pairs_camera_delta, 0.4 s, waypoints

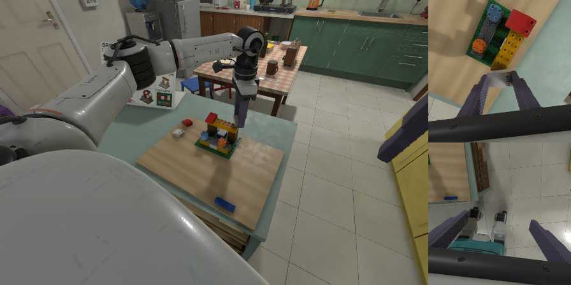R 256 40 160, 0 70 71, 75 47 -46, 128. L 94 -86 627, 0 70 71, -13 -71 70, 47. Base. Head 41 45. Camera 512, 0 -70 -71

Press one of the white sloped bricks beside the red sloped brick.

R: position x=+0 y=+0 z=+0 rotation rx=+0.0 ry=+0.1 rz=+0.0 | L: position x=-66 y=-9 z=+19 rotation rx=+0.0 ry=+22.8 rz=+23.6 grip=-11 | base forward=+0 left=+0 turn_left=+0.0
